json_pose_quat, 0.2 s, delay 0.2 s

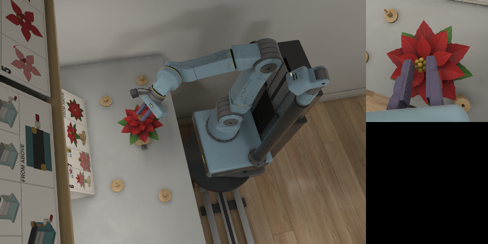R 460 40 190, 63 28 -72, 40 -92 0, 19. Camera 517 626 1337, -16 -41 -90, -97 22 8
{"arm": {"position": [0.460, 0.040, 0.190], "rotation": [0.077, -0.908, -0.190, -0.366], "gripper": 0.019}}

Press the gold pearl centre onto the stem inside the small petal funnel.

{"arm": {"position": [0.460, 0.041, 0.176], "rotation": [0.077, -0.908, -0.190, -0.365], "gripper": 0.000}}
